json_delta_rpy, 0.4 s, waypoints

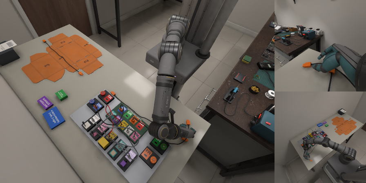R 366 345 39, -70 -9 -71, -18 98 5, 12, tips 13 22 104, 13 56 105, 5 37 62. Base. Camera 748 312 696, -45 -36 -82, -67 74 5

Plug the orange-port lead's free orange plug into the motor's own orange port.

{"arm": {"position": {"x": 0.3, "y": -0.5, "z": -3.5}, "rotation": {"roll": -0.1, "pitch": 0.1, "yaw": 0.2}, "thumb": {"thumb_x": 0.1, "thumb_y": -0.6, "thumb_z": 0.0}, "index": {"index_x": -0.1, "index_y": 0.2, "index_z": 0.0}, "middle": {"middle_x": 0.0, "middle_y": 0.0, "middle_z": 0.1}}, "base": {"forward": 0.0, "left": 0.2, "turn_left": 0.0}}
